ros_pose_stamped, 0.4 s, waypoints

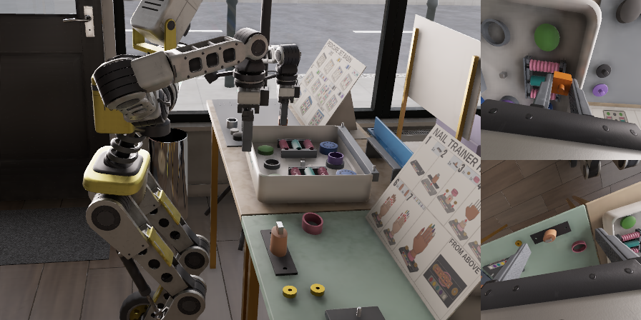R 295 -360 265, 0 0 -100, 0 100 0, 110. L 424 139 125, 0 0 -100, 1 100 0, 27. Base. Camera 260 -1531 740, 2 91 -42, 100 0 4
right_pose: {position: {x: 0.2950, y: -0.3596, z: 0.2652}, orientation: {x: 0.000, y: -1.000, z: 0.001, w: 0.000}}
right_gripper: {position: 0.1100}
left_pose: {position: {x: 0.4240, y: 0.1386, z: 0.1245}, orientation: {x: -0.003, y: -1.000, z: -0.001, w: 0.001}}
left_gripper: {position: 0.0272}
base: {forward: 0.0000, left: 0.0000, turn_left: 0.000}

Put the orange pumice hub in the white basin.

right_pose: {position: {x: 0.2950, y: -0.3595, z: 0.2653}, orientation: {x: 0.000, y: -1.000, z: 0.001, w: 0.000}}
left_pose: {position: {x: 0.4688, y: 0.0309, z: 0.1124}, orientation: {x: 0.026, y: -1.000, z: 0.000, w: 0.001}}
left_gripper: {position: 0.0173}
